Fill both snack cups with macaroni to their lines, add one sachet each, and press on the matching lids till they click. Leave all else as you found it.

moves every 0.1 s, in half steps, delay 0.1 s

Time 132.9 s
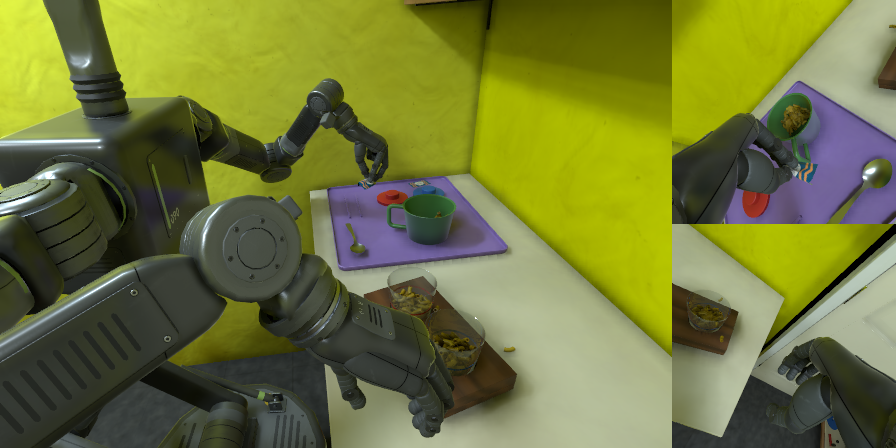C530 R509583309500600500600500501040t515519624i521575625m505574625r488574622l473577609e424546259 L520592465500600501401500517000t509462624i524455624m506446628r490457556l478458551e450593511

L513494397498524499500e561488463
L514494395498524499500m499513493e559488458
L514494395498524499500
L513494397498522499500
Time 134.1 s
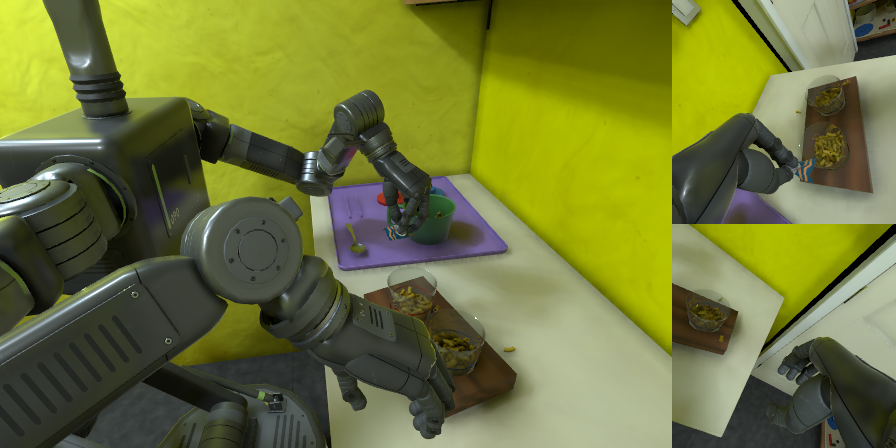C530 R509583309500600500600500501040t515519624i521575625m505574625r488574622l473577609e424546259 L529590398500600501423499563000t510462625i524454624m506447627r490457556l478458551e484589472

L507532436498514499500e511488477
L505538467498508499500
L500536491
L497522501
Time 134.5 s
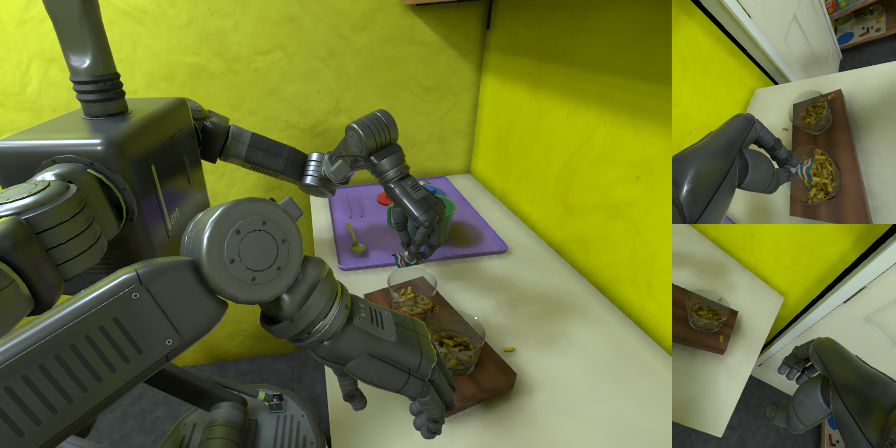C530 R509583309500600500600500501040t515519624i521575625m505574625r488574622l473577609e425546259 L531596386500600501429499570000t511463625i524454624m506447627r490457556l478458551e487587465

hold
L499498502
hold
hold
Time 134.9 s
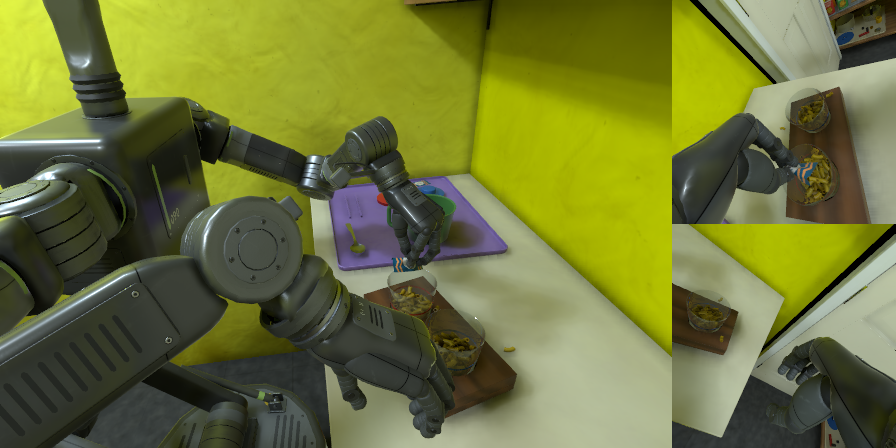C530 R509583309500600500600500501040t515519624i521575625m505574625r488574622l473577609e425546259 L531598386500600501429499570000t511463625i524454624m506447627r490457556l478458551e486589465

hold
L499498506
hold
hold
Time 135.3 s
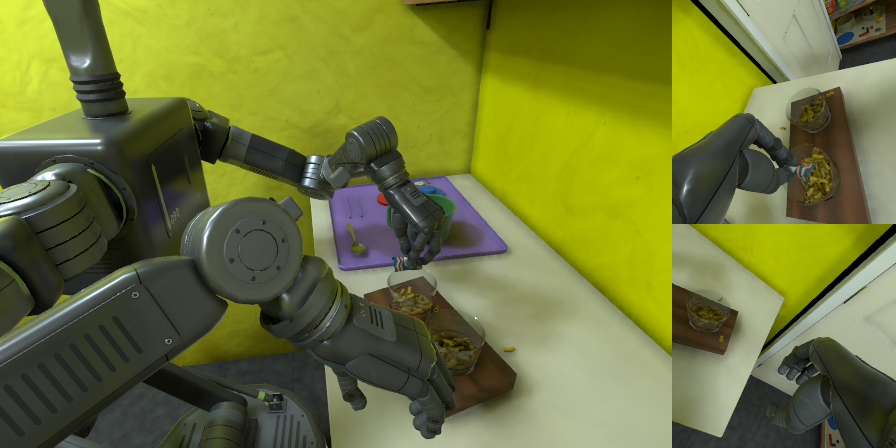C530 R509583309500600500600500501040t515519624i521575625m505574625r488574622l473577609e425546259 L531598386500600501429500570000t511463625i524454624m506447627r490457556l478458551e486589465

hold
hold
hold
hold
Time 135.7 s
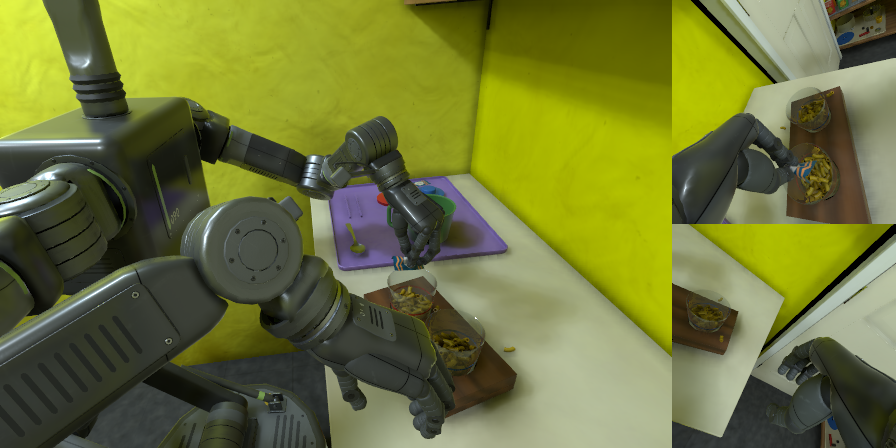C530 R509583309500600500600500501040t515519624i521575625m505574625r488574622l473577609e425546259 L531598386500600501429500570000t511463625i524454624m506447627r490457556l478458551e486589465

hold
hold
hold
hold
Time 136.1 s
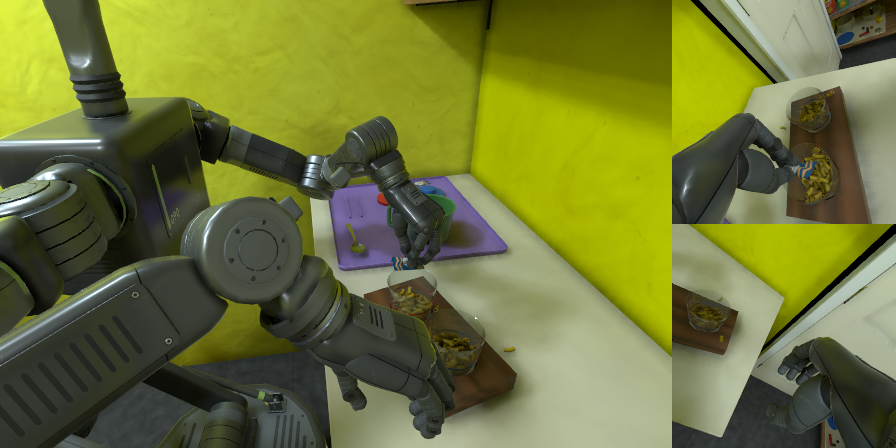C530 R509583309500600500600500501040t515519624i521575625m505574625r488574622l473577609e425546259 L531598386500600501429500570000t511463625i524454624m506447627r490457556l478458551e486589465

hold
hold
hold
hold
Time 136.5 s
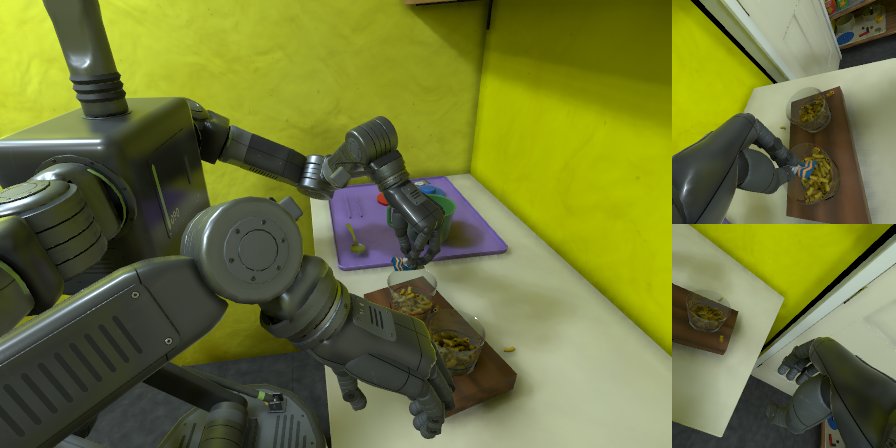C530 R509583309500600500600500501040t515519624i521575625m505574625r488574622l473577609e425546259 L531598386500600501429500570000t511463625i524454624m506447627r490457556l478458551e486589465

hold
hold
hold
hold
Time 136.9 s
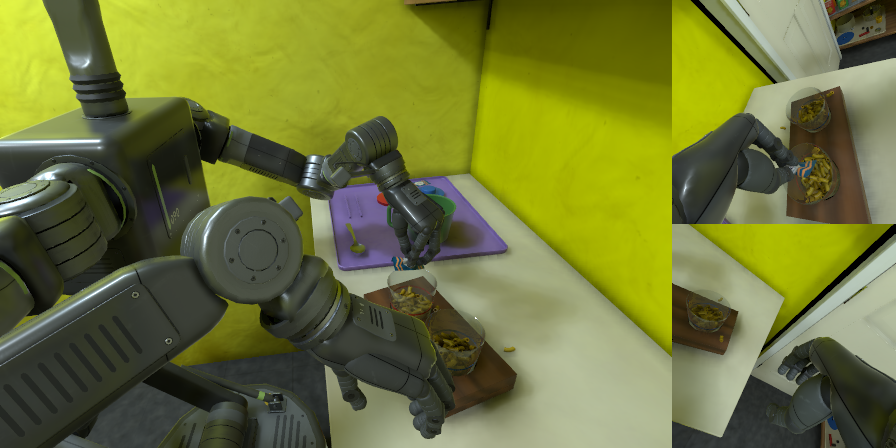C530 R509583309500600500600500501040t515519624i521575625m505574625r488574622l473577609e425546259 L531598386500600501429500570000t511463625i524454624m506447627r490457556l478458551e486589465

hold
hold
hold
hold
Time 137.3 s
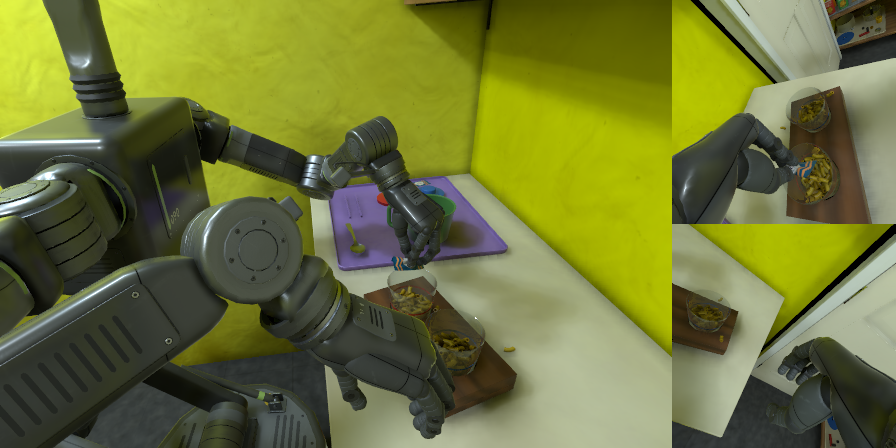C530 R509583309500600500600500501040t515519624i521575625m505574625r488574622l473577609e425546259 L531598386500600501429500570000t511463625i524454624m506447627r490457556l478458551e486589465

hold
hold
hold
hold
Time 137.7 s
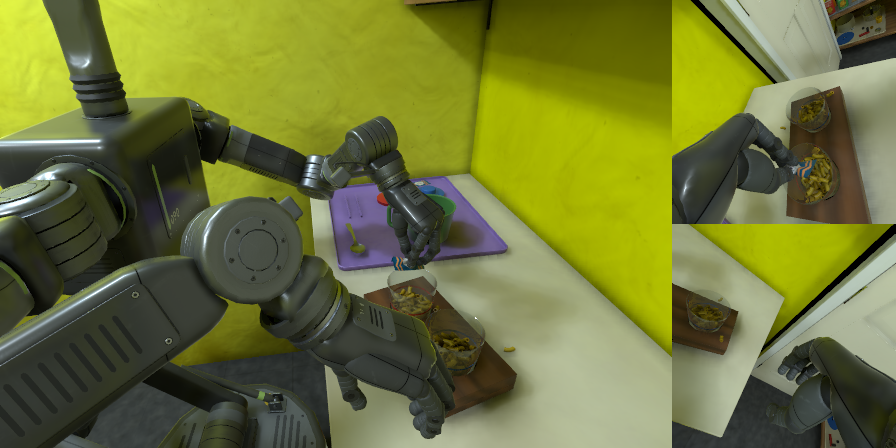C530 R509583309500600500600500501040t515519624i521575625m505574625r488574622l473577609e425546259 L531598386500600501429500570000t512463625i524453624m506447627r490457556l478458551e486589465

hold
hold
hold
hold
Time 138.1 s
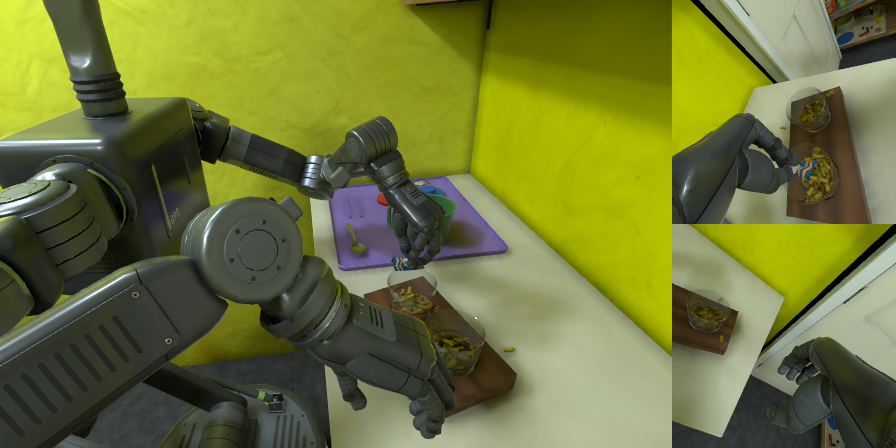C530 R509583309500600500600500501040t515519624i521575625m505574625r488574622l473577609e425546259 L531598386500600501429500570000t512463625i524453624m506447627r490457556l478458551e486589465

hold
hold
hold
hold
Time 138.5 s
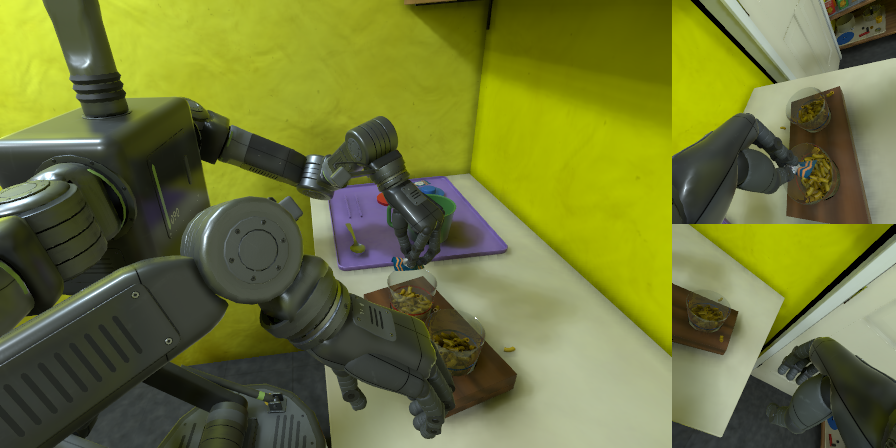C530 R509583309500600500600500501040t515519624i521575625m505574625r488574622l473577609e425546259 L531598386500600501429500570000t512462625i524453625m506447627r490457556l478458551e486589465

hold
hold
hold
hold
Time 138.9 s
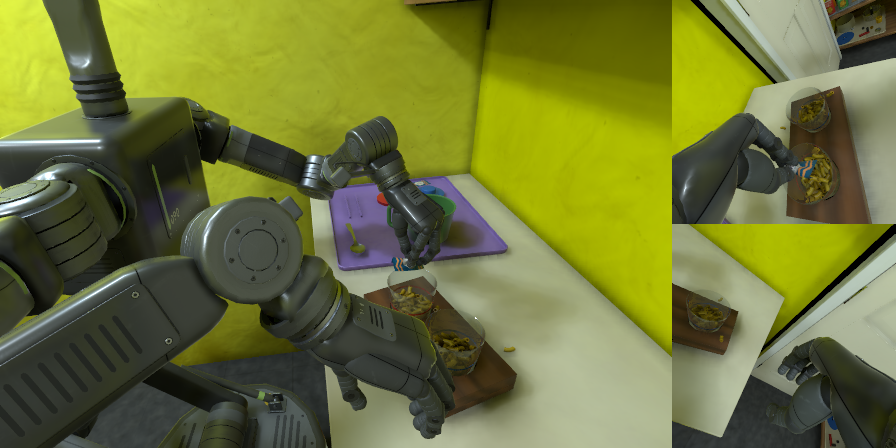C530 R509583309500600500600500501040t515519624i521575625m505574625r488574622l473577609e425546259 L531598386500600501429500570000t512462625i524453625m506447627r490457556l478458551e486589465

hold
hold
hold
hold
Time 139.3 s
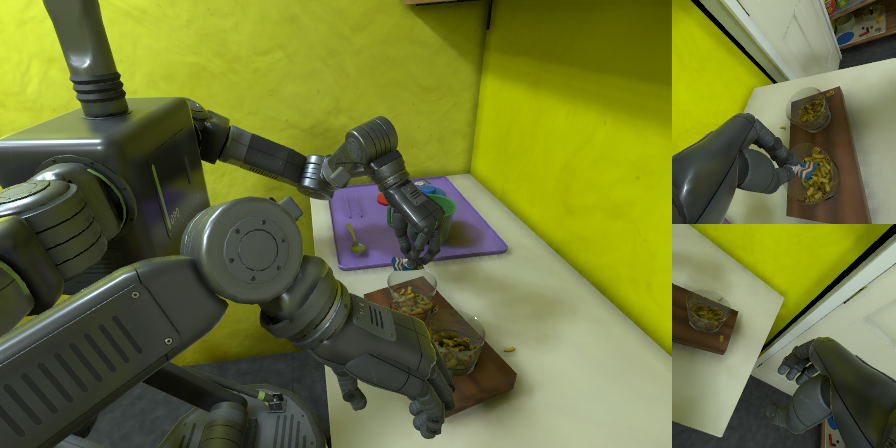C530 R509583309500600500600500501040t515519624i521575625m505574625r488574622l473577609e425546259 L531598386500600501429500570000t512462625i524453625m506447627r490457556l478458551e486589465

hold
L498514504
L496532503
L496546503
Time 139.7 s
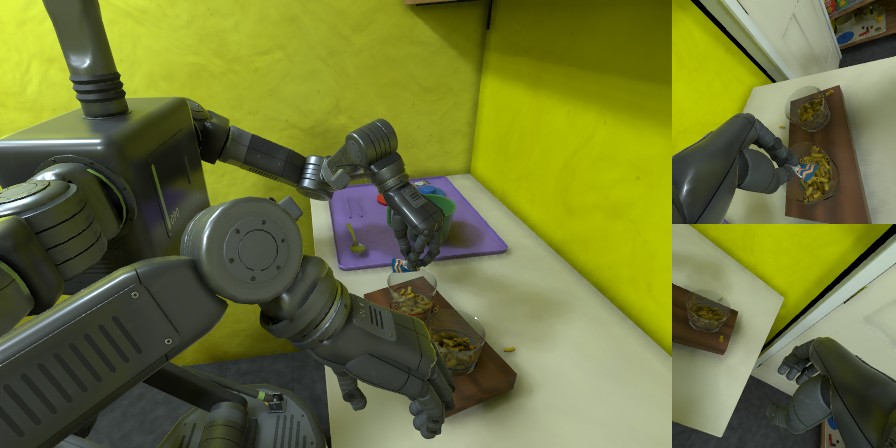C530 R509583309500600500600500501040t515519624i521575625m505574625r488574622l473577609e425546259 L531601386500600501429499570000t512462625i524453625m506448627r490457556l478458551e485589466

L495548502
L495546502
L496538503m499511494
L498522504t504486495i498502499m500506496r500501502l500501501
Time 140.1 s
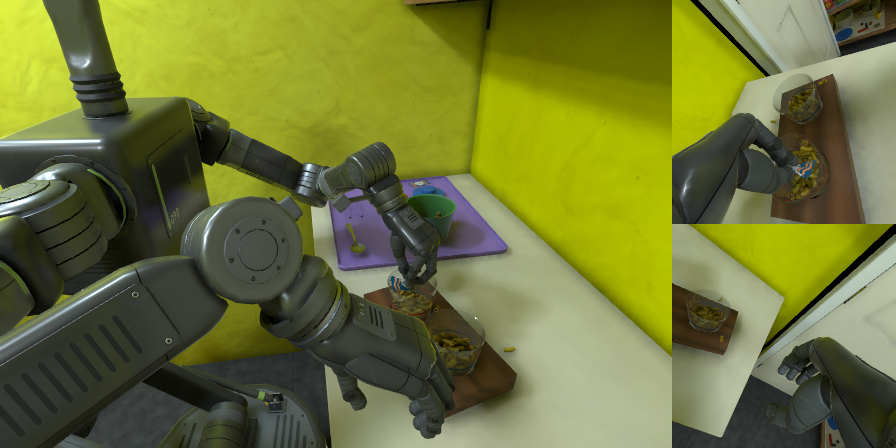C530 R509583309500600500600500501040t515519624i521575625m505574625r488574622l473577609e425546259 L530611386500600501429500570000t512463625i524453625m506448627r490457556l478458551e482594467

Lt504499498i501491501m501495498r500502505l501501503
Lt503508500i500485502m501489499r500504507l501503506
Lt503510500i500485500m500488499r500502507l501502507
Lt501510501i500485500r500501505
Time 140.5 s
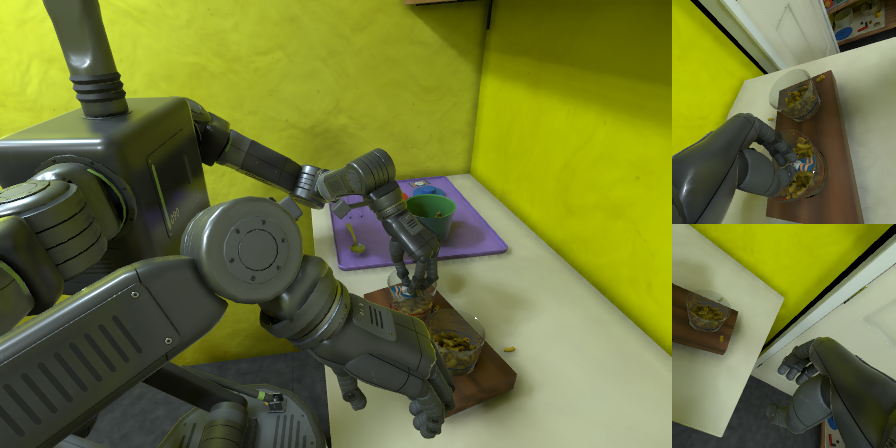C530 R509583309500600500600500501040t515519624i521575625m505574625r488574622l473577609e425546259 L530613387500600501429500570007t515465624i525444626m507441625r490460562l479460555e480596468

Li499494499m500496500r500499503
Lt500501500r500500502l500500501
Ll500500501
hold
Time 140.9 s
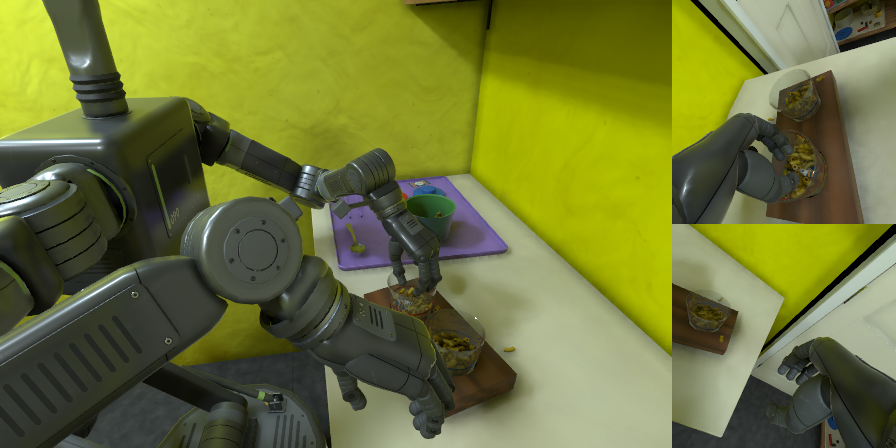C530 R509583309500600500600500501040t515519624i521575625m505574625r488574622l473577609e425546259 L530613387500600501429500570022t515472624i523435625m506435625r490460566l479461559e481596468

Lm500501500
hold
hold
hold
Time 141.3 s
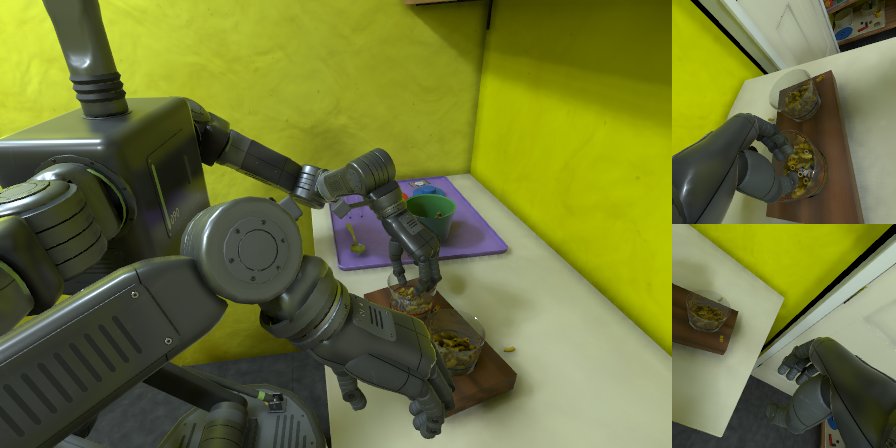C530 R509583309500600500600500501040t515519624i521575625m505574625r488574622l473577609e425546259 L530613387500600501429500570021t515471624i523435625m506435625r490460566l479461560e481596468

hold
hold
hold
hold
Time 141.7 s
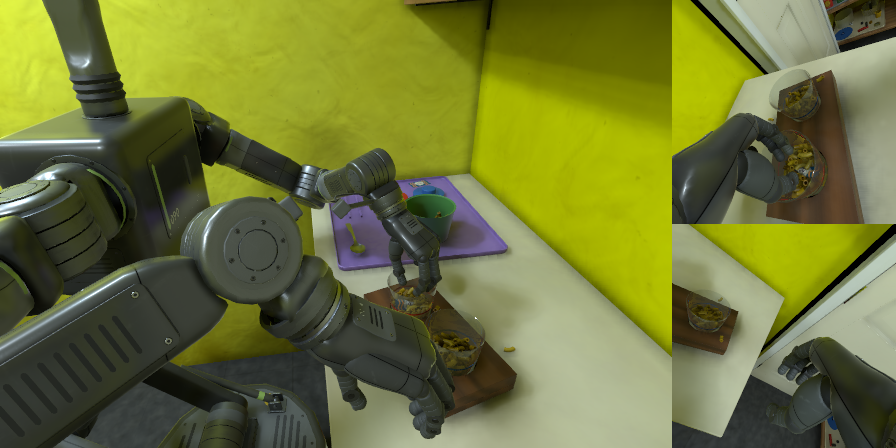C530 R509583309500600500600500501040t515519624i521575625m505574625r488574622l473577609e425546259 L530613387500600501429500570021t515471624i523435625m506436625r490460566l479461560e481596468

hold
hold
hold
hold
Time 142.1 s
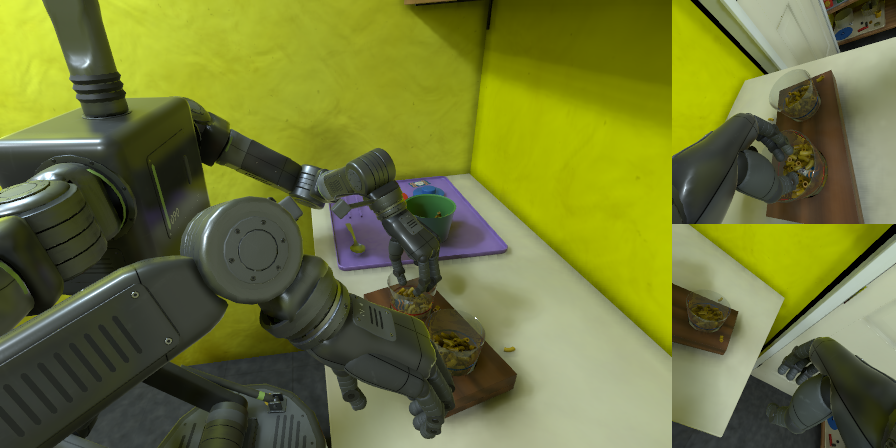C530 R509583309500600500600500501040t515519624i521575625m505574625r488574622l473577609e425546259 L530613387500600501429500570021t515471624i523435625m506436625r490460566l479461560e481596468

hold
hold
hold
hold
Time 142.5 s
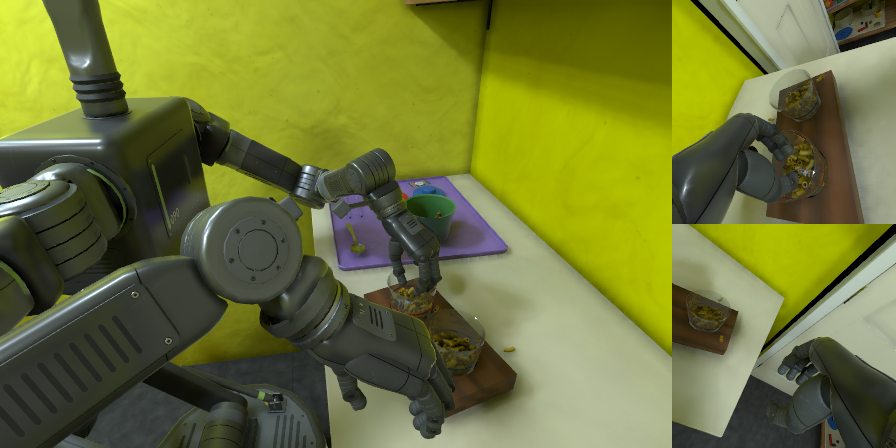C530 R509583309500600500600500501040t515519624i521575625m505574625r488574622l473577609e425546259 L530613387500600501429500570021t515471624i523435625m506436625r490460566l479461560e481596468

hold
hold
hold
hold
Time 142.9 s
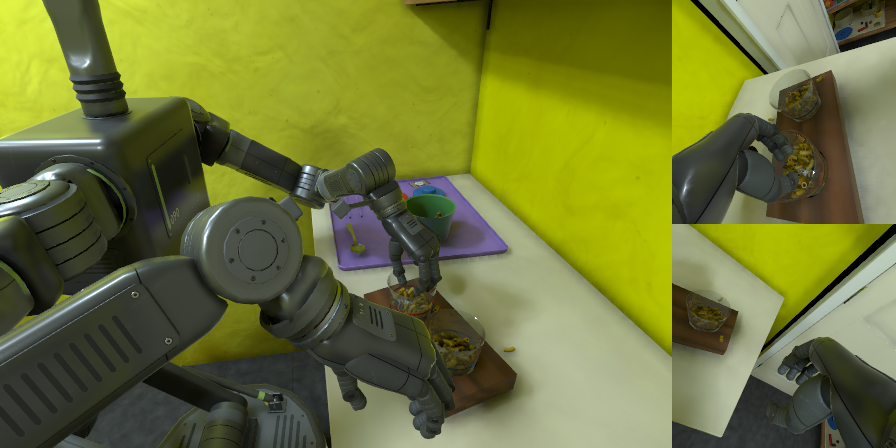C530 R509583309500600500600500501040t515519624i521575625m505574625r488574622l473577609e425546259 L530613387500600501429500570021t515471624i523435625m506436625r490460566l479461560e481596468

hold
hold
hold
hold
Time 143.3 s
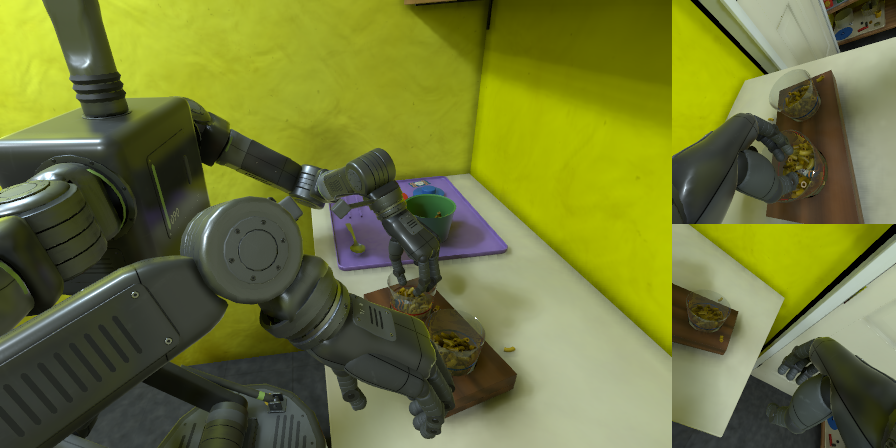C530 R509583309500600500600500501040t515519624i521575625m505574625r488574622l473577609e425546259 L530613387500600501429500570021t515471624i523435625m506436625r490460566l479461560e481596468

hold
hold
hold
hold
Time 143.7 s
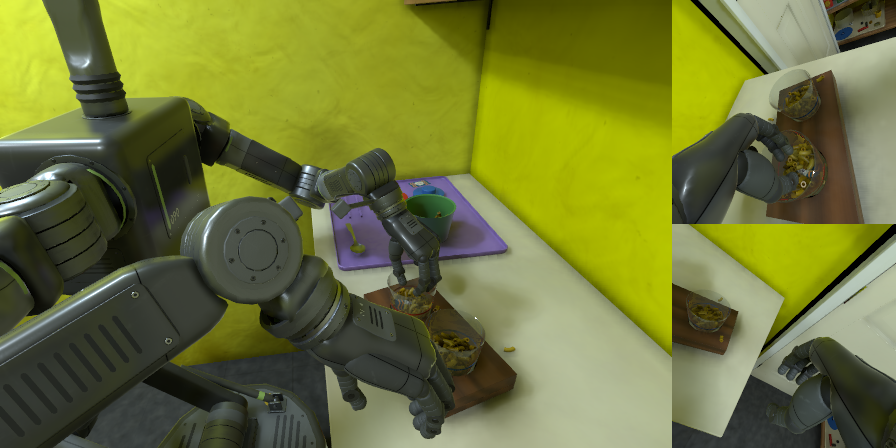C530 R509583309500600500600500501040t515519624i521575625m505574625r488574622l473577609e425546259 L530613387500600501429500570021t515471624i523435625m506436625r490460566l479461560e481596468

hold
hold
hold
hold
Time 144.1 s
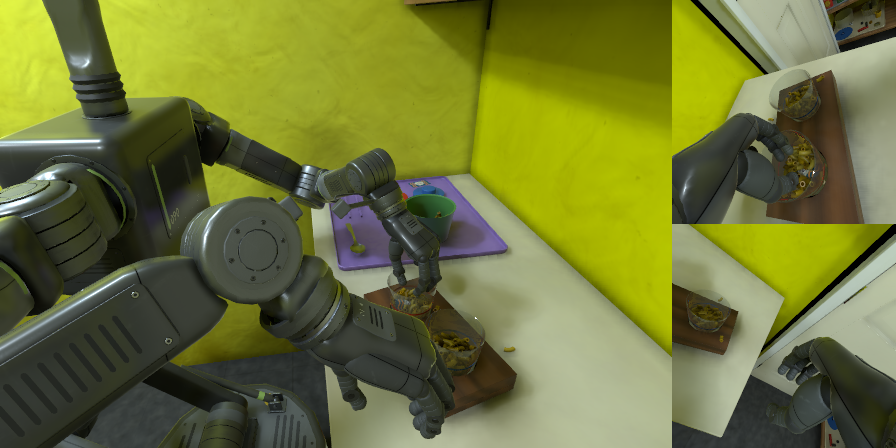C530 R509583309500600500600500501040t515519624i521575625m505574625r488574622l473577609e425546259 L530613387500600501429500570021t515471624i523435625m506436625r490460566l479461560e481596468

hold
hold
hold
hold
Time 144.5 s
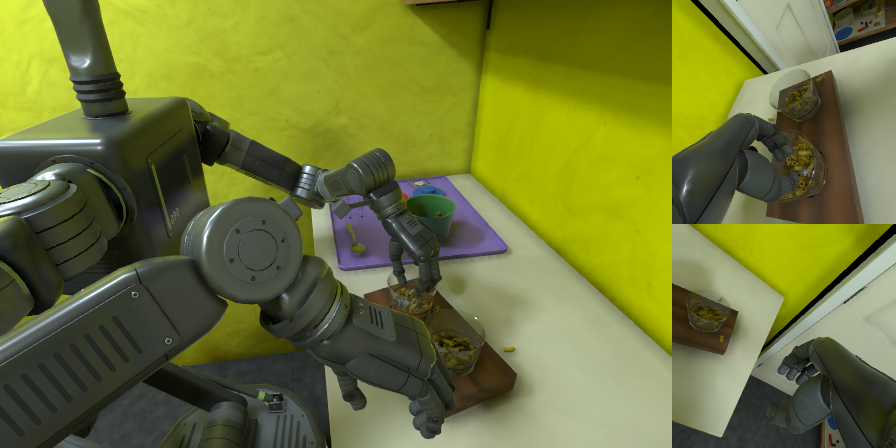C530 R509583309500600500600500501040t515519624i521575625m505574625r488574622l473577609e425546259 L530613387500600501429500570021t515471624i523435625m506436625r490460566l479461560e481596468

hold
L497494501
L497480501
L499462502t500503500i500497500m500496500
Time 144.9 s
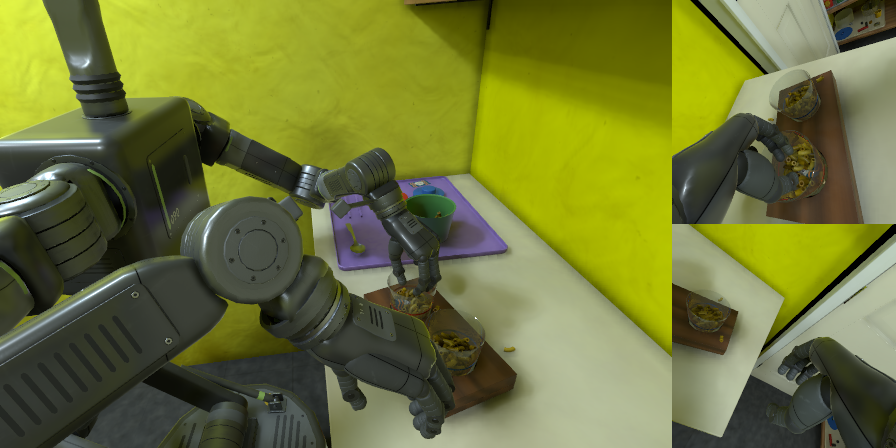C530 R509583309500600500600500501040t515519624i521575625m505574625r488574622l473577609e425546259 L530612387500600501429499570021t515471624i523435625m506436625r490460566l479461560e481596468

L500442509t500505500i500495500m500494500
L503432521500496500500t500505500
L512444553500490500500
L521468584502486501500
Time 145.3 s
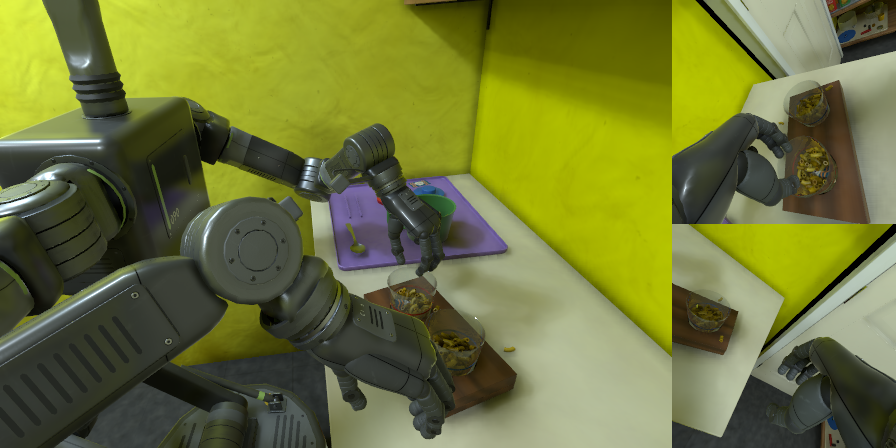C530 R509583309500600500600500501040t515519624i521575625m505574625r488574622l473577609e425546259 L530600389500600501427500569031t515476624i523430625m506430625r490460566l479461560e484591468

L525488604503482499500
L526496606503480499500
L525500608503480499500
L525500604503482499500
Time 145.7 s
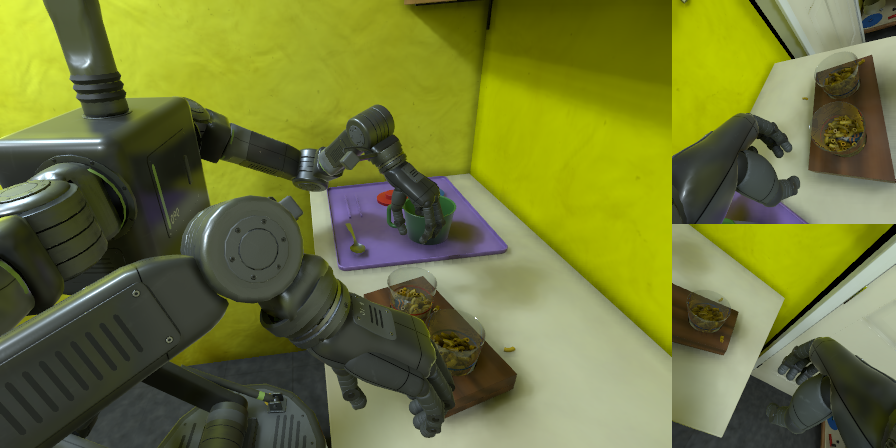C530 R509583309500600500600500501040t515519624i521575625m505574625r488574622l473577609e425546259 L536598414500600502418499557032t515477624i523430625m506430625r490460566l479461560e479589483

L524502605503482499500
L524504605503480499500
L526502606503480499500
L526502606503482499500
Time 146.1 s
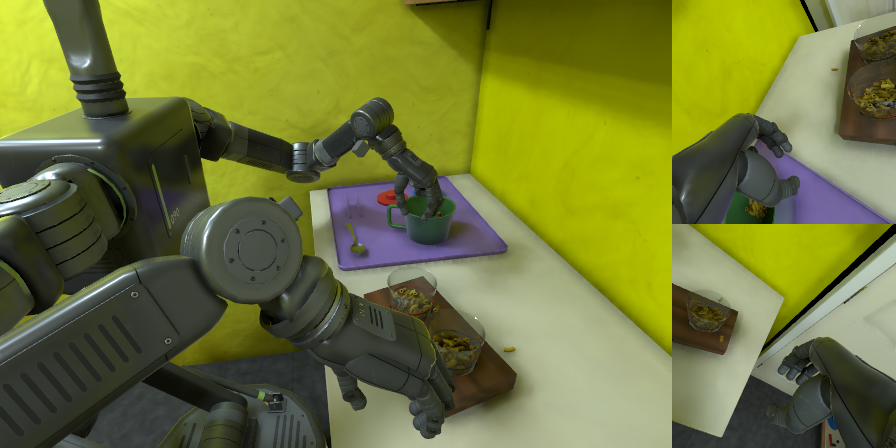C530 R509583309500600500600500501040t515519624i521575625m505574625r488574622l473577609e424546259 L541599433501600504411499546032t515477624i523430625m506430625r490460566l479461560e474588492

L524504605503482499500
L525504608503480499500
L526502606503480499500
L527502605503482499500
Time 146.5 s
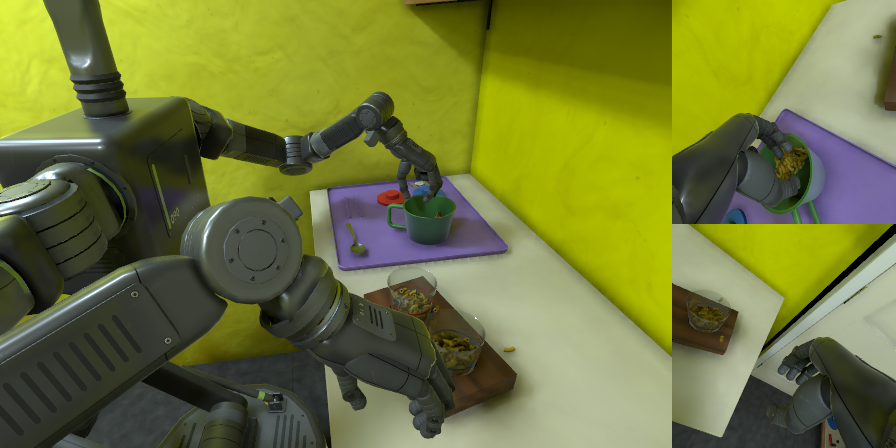C530 R509583309500600500600500501040t515519624i521575625m505574625r488574622l473577609e424546259 L546600456500600506406498534032t515477624i523430625m506430625r490460566l479461560e468586502

L526502606503480499500
L525504608503480499500
L524508605503480499500
L527510605503482499500e484482523
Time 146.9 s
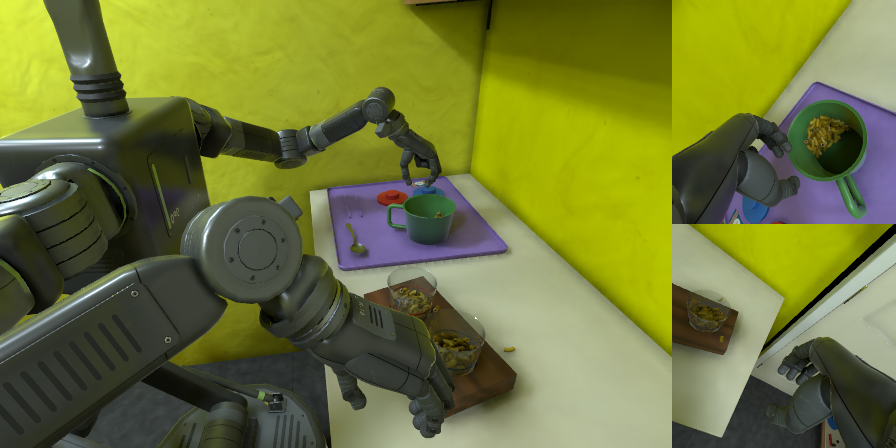C530 R509583309500600500600500501040t515519624i521575625m505574625r488574622l473577609e424546259 L551601478500600507402498520032t515477624i523430625m506430625r490460566l479461560e463583509

L525516604503482499500
L525522604504480497500
L524526601504480497500
L524528601504482497500
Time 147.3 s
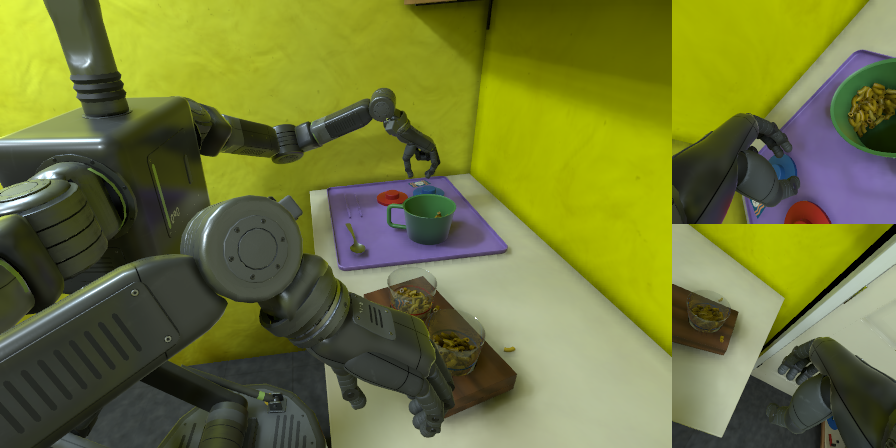C530 R509583309500600500600500501040t515519624i521575625m505574625r488574622l473577609e424546259 L556605500499600509400499506032t515477624i523430625m506430625r490460566l479461560e460580513

L526526602503482499500
L526528602503482499500
L525528599504480497500
L524530596504482497500
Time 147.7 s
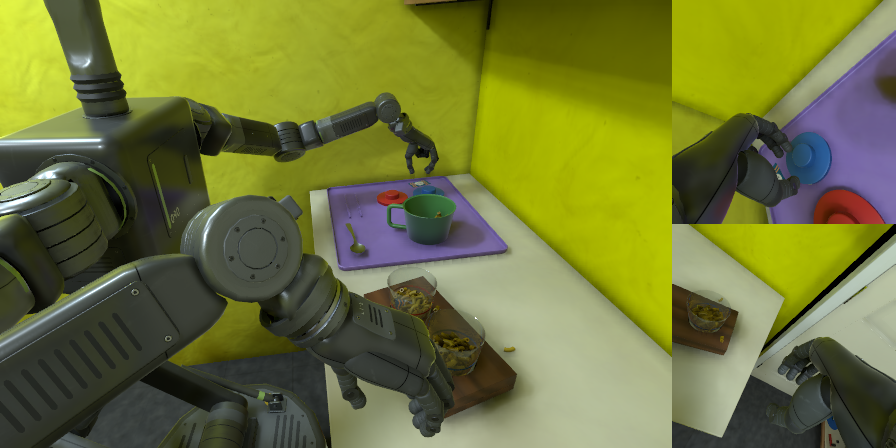C530 R509583309500600500600500501040t515519624i521575625m505574625r488574622l473577609e424546259 L561611522498599510400499493032t515477624i523430625m506430625r490460566l479461560e462579512

L523536589503484499500
L518542576503486499500
L511544546504490497500
L506538519
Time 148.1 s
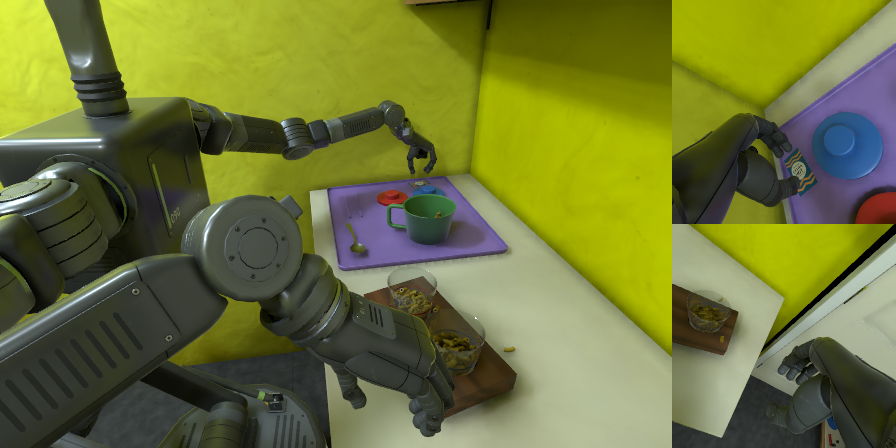C530 R509583309500600500600500501040t515519624i521575625m505574625r488574622l473577609e424546259 L565619540497599511402499482032t515477624i523430625m506430625r490460566l479461560e468576509

L503522504
hold
hold
L499498497
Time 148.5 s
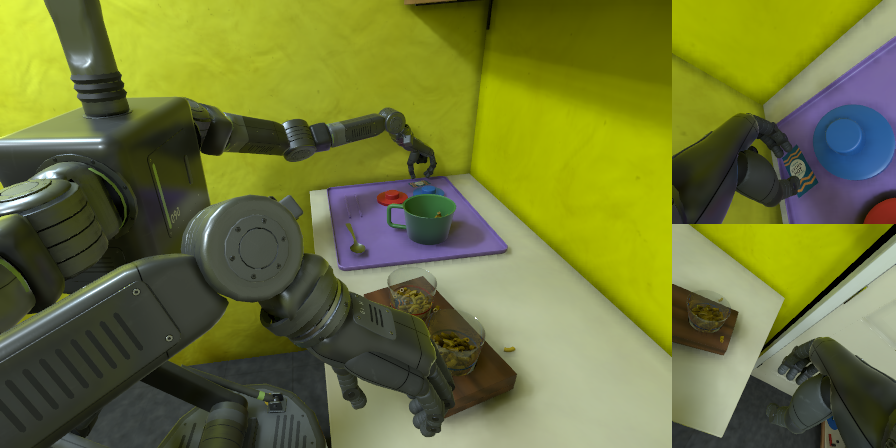C530 R509583309500600500600500501040t515519624i521575625m505574625r488574622l473577609e424546259 L566624541498599512402500481032t515477624i523430625m506430625r490460566l479461560e470577507

hold
hold
L498498499
L499498497
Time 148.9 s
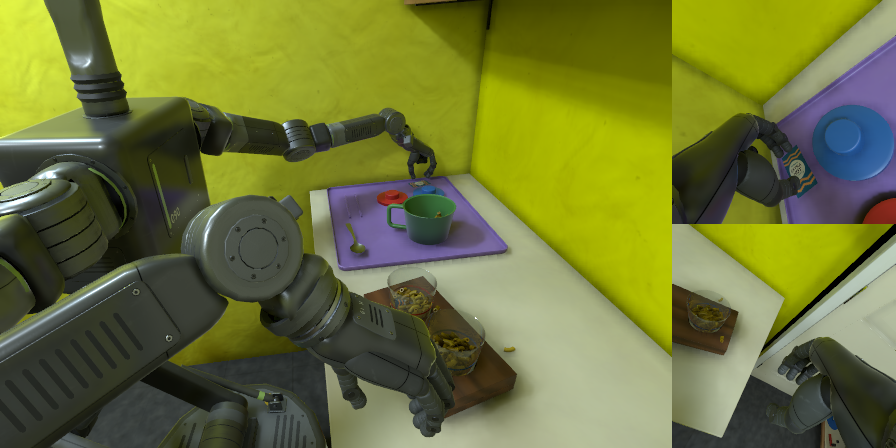C530 R509583309500600500600500501040t515519624i521575625m505574625r488574622l473577609e424546259 L566624541498599512402500481032t515477624i523430625m506430625r490460566l479461560e469577507

hold
hold
hold
hold
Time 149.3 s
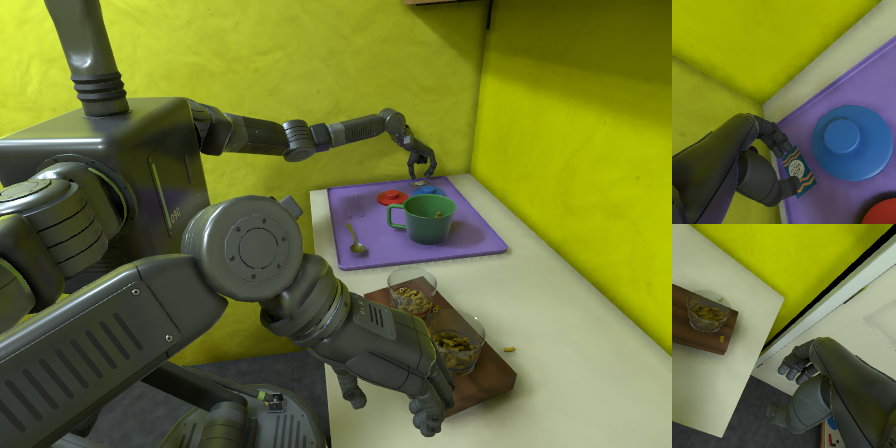C530 R509583309500600500600500501040t515519624i521575625m505574625r488574622l473577609e424546259 L566624540498599512402500481032t515477624i523430625m506430625r490460566l479461560e469577507

hold
hold
hold
hold
